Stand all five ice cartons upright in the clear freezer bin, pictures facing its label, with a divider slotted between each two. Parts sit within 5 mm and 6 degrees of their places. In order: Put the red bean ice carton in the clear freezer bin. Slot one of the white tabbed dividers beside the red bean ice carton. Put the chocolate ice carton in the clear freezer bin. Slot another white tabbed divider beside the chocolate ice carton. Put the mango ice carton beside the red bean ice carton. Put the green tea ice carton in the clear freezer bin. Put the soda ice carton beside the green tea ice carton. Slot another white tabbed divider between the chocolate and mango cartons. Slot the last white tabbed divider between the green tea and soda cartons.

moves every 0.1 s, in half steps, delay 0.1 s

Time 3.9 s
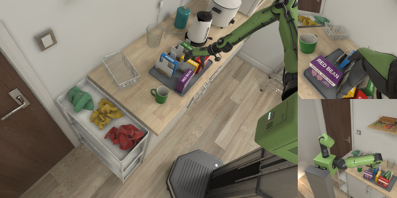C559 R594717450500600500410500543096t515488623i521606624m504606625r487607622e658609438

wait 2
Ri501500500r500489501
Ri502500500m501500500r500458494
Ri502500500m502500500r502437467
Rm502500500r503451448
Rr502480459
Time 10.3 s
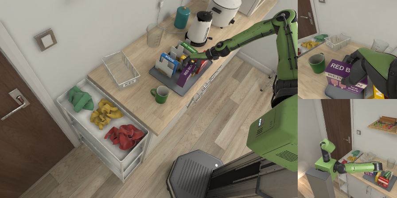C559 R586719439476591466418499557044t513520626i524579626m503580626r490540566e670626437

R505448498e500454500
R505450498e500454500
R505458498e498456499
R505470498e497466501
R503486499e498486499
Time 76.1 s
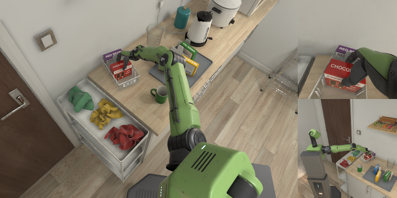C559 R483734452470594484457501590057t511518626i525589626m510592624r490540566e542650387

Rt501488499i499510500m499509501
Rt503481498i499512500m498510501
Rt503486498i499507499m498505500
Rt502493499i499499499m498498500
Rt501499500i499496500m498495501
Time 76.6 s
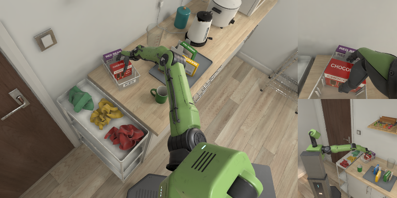C559 R483734452470594484457501590086t514501624i524600626m508603625r490540566e542650387

Ri500495500m499494501
Ri500495500m500494500
Rm500494500
hold
hold
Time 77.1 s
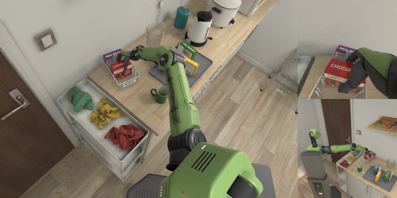C559 R483734452470594484457501590078t515500625i524593625m507593625r490540566e542650387

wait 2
R500498500
R500488500e497488500
R500470500e497470500
R499452499e497456500
R500446497e500452500
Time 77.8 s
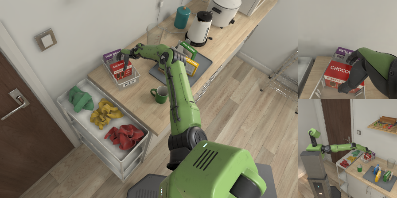C559 R483730453470594484456502590077t515500625i524593625m506592626r490540566e542647387

R500448497e500452500
R501456499e500454500
R501472499e500466500
Re500484500
hold
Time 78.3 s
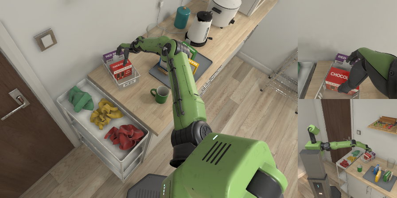C559 R483719452470594484457501590077t515500625i524593625m506592626r490540566e542635387

hold
hold
hold
R506492497500492500500
R514486495500480500500
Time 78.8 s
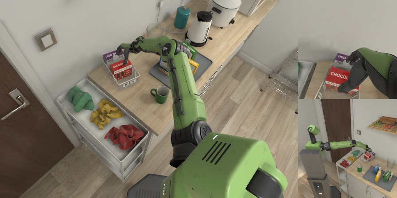C559 R483720452470594484456502590077t515500625i524593625m506592626r490540566e542635387

R530486488499464501500
R546488478500454503500
R558496471499448504500
R566502464497446503500
R571510459499446501500
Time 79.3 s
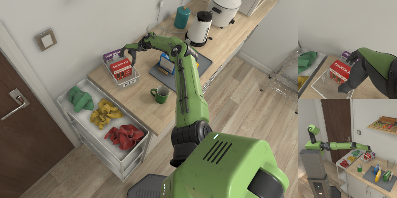C559 R494717447476593473427501568077t515500625i524593625m506592626r490540566e551639387

R574510456499446501500
R583510450499446501500
R590508449496446501500
R596504449497448500500
R593500455497450500500
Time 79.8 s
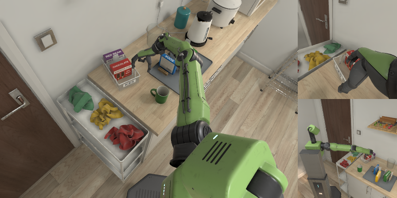C559 R516720435490593463403500526077t515500625i524593625m506592626r490540566e559646386

R571496464497462500500
R547496477497474500500
R521496488
hold
R500498497
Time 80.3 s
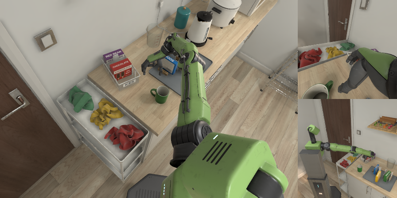C559 R530719429499592461400500501077t515500625i524593625m506592626r490540566e562648385

hold
hold
B500500505
R500500500 B500500515
B500500527
R496500498 B500500537
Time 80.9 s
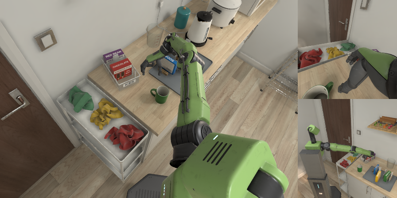C559 R527719428500592461400500500077t515500625i524593625m506592626r490540566e560648385

B500500547
R496498498 B500500556
B500500564
R498498497502498499500 B500500570
R498500497 B500500575
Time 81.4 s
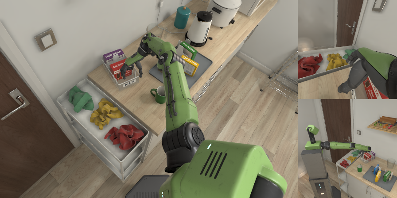C559 R497719419507592461402500482077t515500625i524593625m506592626r490540566e537648383

B500500580
B500500582
B500500583
B500500582
B500500580
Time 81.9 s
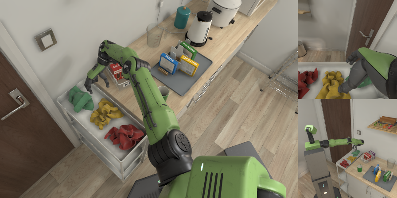C559 R453719394518592466411500454077t515500625i524593625m506592626r490540566e502648371

B500500576
B500500570
B500500564
B500500558
B500500548
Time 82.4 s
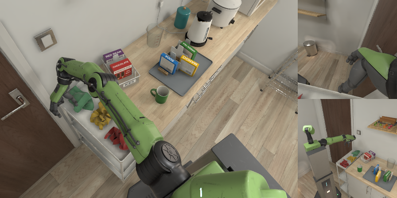C559 R421719360527592472427501432077t515500625i524593625m506592626r490540566e474648351

R502498502 B500500538
B500500528
B500500517
R504500504 B500500507
B497500501
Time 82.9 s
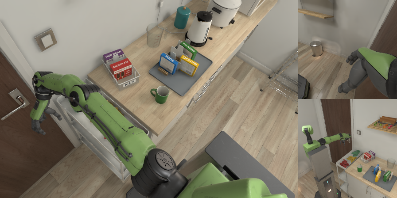C559 R409719341530592476436501423077t515500625i524593625m506592626r490540566e462648339

B493500499
B488500499
R502498500 B483500500
B478500500
B473500500
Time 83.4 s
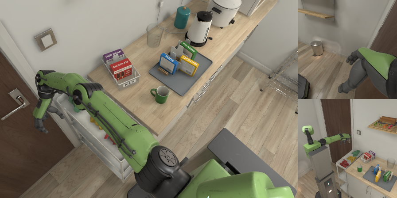C559 R412719344530592476436501423077t515500625i524593625m506592626r490540566e466648342

B468500500
B464500500
B460500500
B455500500
B451500500
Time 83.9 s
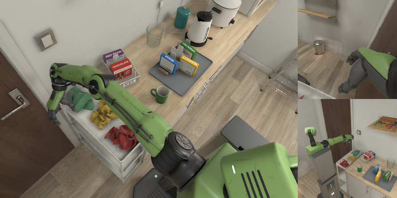C559 R425719356530592476436501423077t515500625i524593625m506592626r490540566e478648353

B447500500
B444500500
B441500500
B437500500
B434500500
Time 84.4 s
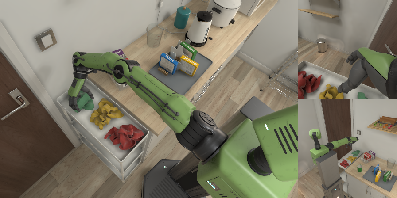C559 R445719375530592476436500423077t515500625i524593625m506592626r490540566e499648373

B432500500
B430500500
B428500500
B427500500
B424500500
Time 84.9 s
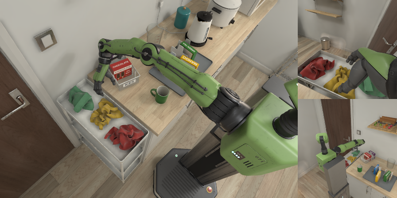C559 R471719400530592476436500423077t515500625i524593625m506592626r490540566e525648397

B423500500
B422500500
B422500500
B422500500
B422500500
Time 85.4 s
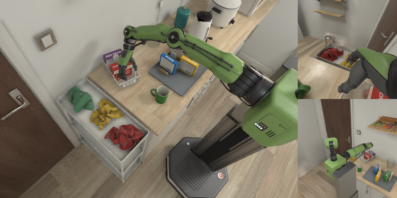C559 R501719427530592475436500423077t515500625i524593625m506592626r490540566e554648425

B423500501
B423500501
B424500500
B425500500
B428500500
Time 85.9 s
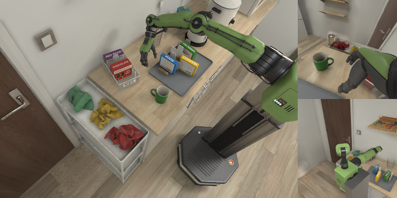C559 R530719455530592476436500423077t515500625i524593625m506592626r490540566e584648452

R500500498500502500500 B430500500
B432500500
R500500498500500500500 B435500500
B437500500
B441500500
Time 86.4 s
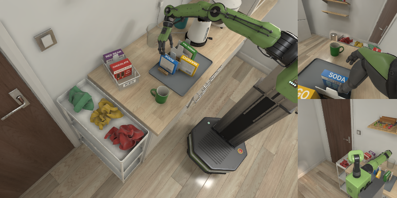C559 R557719480530592475436500423077t515500625i524593625m506592626r490540566e610648478

B444500500
B448500500
B451500500
B456500500
B460500500
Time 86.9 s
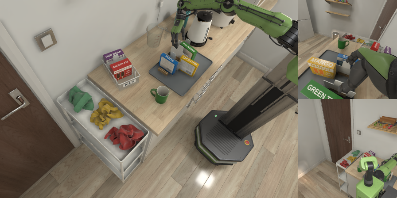C559 R578719500530592475436500423077t515500625i524593625m506592626r490540566e631648497

B464500500
B468500500
B473500500
B478500500
B483500500
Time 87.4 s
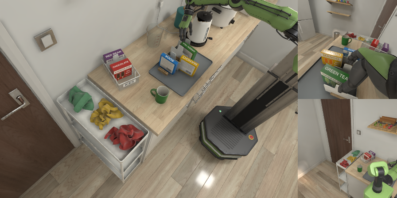C559 R591719513530592475436500423077t515500625i524593625m506592626r490540566e645648510

B488500500
B493500500
hold
hold
hold
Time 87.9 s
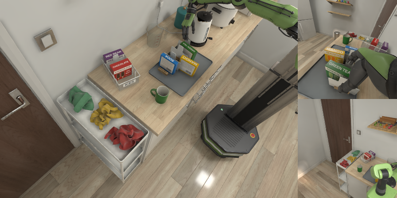C559 R595719516530592475436500423077t515500625i524593625m506592626r490540566e649648514

hold
hold
R504498504i500498500m500499500
R505498509t500509500i500490500m500490500
Rt500510500i500488500m500488500
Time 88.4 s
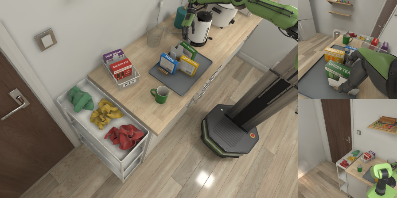C559 R595719516530592475436500423077t515500625i524592625m506592626r490540566e649648514

R502500502t500510500i500488500m500488500
Rt500509500i500488500m500488500
Rt500509500i500488500m500487500
Rt500509500i500488500m500487500
Rt500510500m500494500
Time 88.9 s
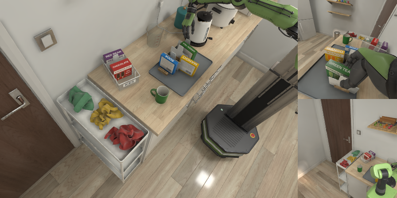C559 R596719517530592475436500423042t515515625i524572626m506572626r490540566e649648514

Rt500511500i500494500m500494500
Rt500502499i500498499m500498499
Rt501505498i499495499m500494498r500500499
Rt500504500i500499500m500499500r500500501
Rt500503501r500500501
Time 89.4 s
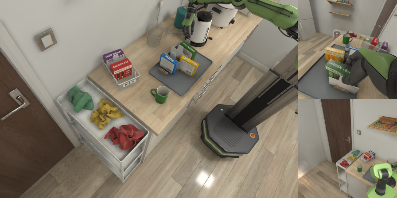C559 R596719517530592475436500423022t515526624i524563625m506563625r490540566e649648514

Rt500503501
R500504500t500503499i500498500m500498499r500500499
R500518500t500502500i500500501m500500499e500518500
R500536500i500501500m500501500e500538500
R500546500i500501500m500501501e500548500
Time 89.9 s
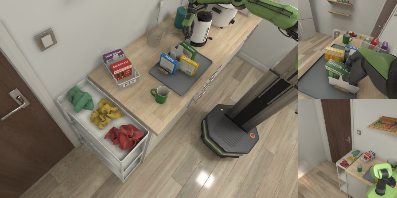C559 R596721517530592475436500423015t515531624i524561626m506561625r490540566e649649514

R498544500r500500501e500544500
R498532500e500534500
R500516500
hold
hold
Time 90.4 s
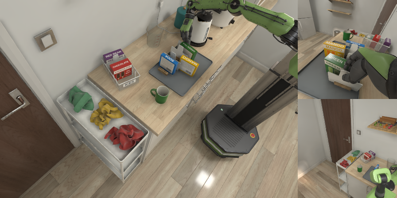C559 R596730517530592475436500423016t515531625i524563626m506562625r490540566e649659514

hold
Rm500501500
Rt500506500i498497500m499500500
Rt502515496i498494498m499499500
Rt502515495i498494498m499494497
Rt503514495i499494498
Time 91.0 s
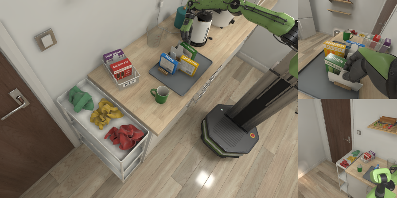C559 R596730517530592475436500423008t516538624i522559625m506561625r490540566e649659514

Rt502514494i499494498m499494497
Rt502514493m499494497
Rt502514493
hold
Rt502514493
Rm500494497
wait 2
R500496500
R500488500e500490500
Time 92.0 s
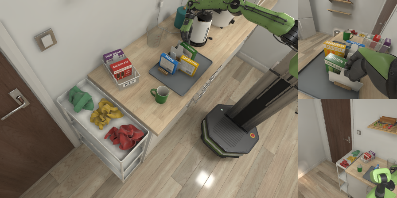C559 R596730517530592475436500423000t516545621i521558624m504558623r490540566e649659514

R500476500e500476500
R500462498e500462500
R500450498e498456500
R502444498e498452498
R502448498e498454500
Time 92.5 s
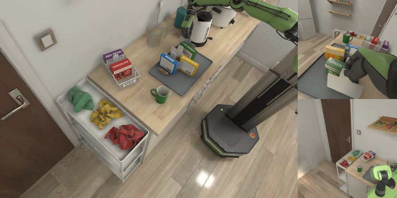C559 R596721517530592475436500423000t517546621i521559625m504557623r490540566e649652514

R502450498e500454500
R502450498e500454500
R502452500e500454500
R502452498e500454500
R502452498e500454500
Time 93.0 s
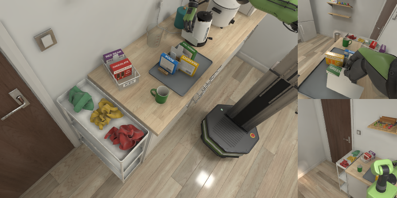C559 R596708518531592475436500423000t517546621i521559625m504557623r490540566e649639514

R502452498e500454500
R502452498e500454500
R502454498e500454500
R502456498e500454500
R502462498e502456502
